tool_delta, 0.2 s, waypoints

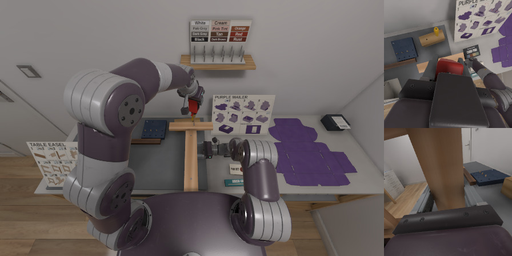R -3 785 424, -100 0 0, 0 0 100, 70. L 15 462 506, 20 86 46, 92 0 -40, 46. Base. Head -1 53. Camera 922, 0 80 60, 100 0 0

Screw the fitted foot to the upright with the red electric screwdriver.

R500500500500500500490 L496500504500499500490 B500500500
